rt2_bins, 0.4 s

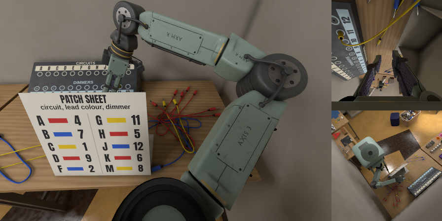R 629 193 1019, -4 49 -87, -99 -16 -4, 28. Base. Head -2 47. Camera 236 -3 1313, 68 -2 -73, -4 -100 0

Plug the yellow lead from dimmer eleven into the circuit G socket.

0 142 157 83 102 163 54 196 128 128 128 128 128
